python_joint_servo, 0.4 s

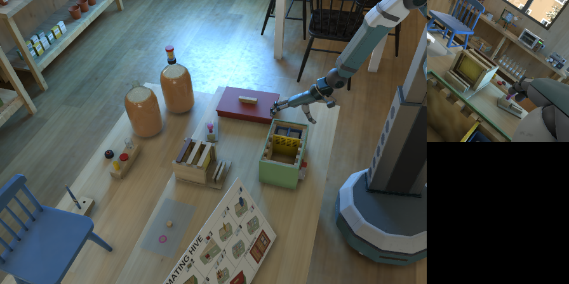R joints 78 47 109 -23 15, 204 -586 996, 19 -16 -97, 0 -99 16, 96, tips 15 -36 106, 21 130 107, 4 130 108. Torso joints 796. Base. Camera 1292 -601 2065, -65 -19 -74, -19 98 -8
arm.servo_j([1.369, 0.814, 1.910, -0.410, 0.254])
arm.gripper.move(0.096)
arm.move_thumb(0.015, -0.036, 0.106)
arm.move_index(0.021, 0.130, 0.107)
arm.move_middle(0.004, 0.130, 0.108)
torso.move(0.796)
base.move(0.000, 0.000, 0.000)

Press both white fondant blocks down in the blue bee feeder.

arm.servo_j([1.351, 0.890, 1.873, -0.611, 0.009])
arm.move_thumb(0.014, -0.036, 0.107)
arm.move_index(0.022, 0.130, 0.107)
arm.move_middle(0.004, 0.131, 0.108)
